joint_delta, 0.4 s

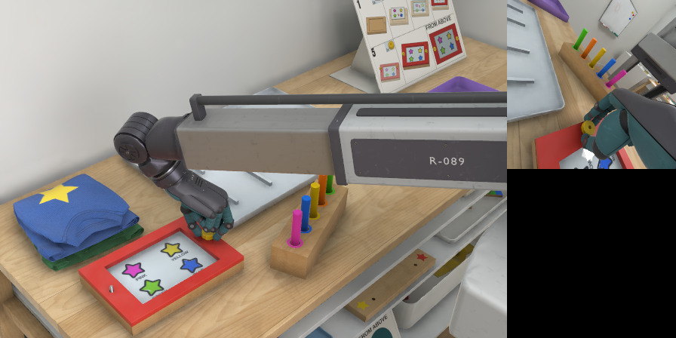R joints -23 76 236 -10 -112 164, 610 190 51, -1 -1 -100, -79 -61 1, 20, tips 13 30 122, 24 64 123, 6 66 123, -8 29 64, -17 31 56. Torso joints 682. Base. Camera -114 811 842, 58 -59 -56, -70 -72 3

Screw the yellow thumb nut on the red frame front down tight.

R480503483428528375504t500498500i500503500m500502500r500500499l501500501 B500500500
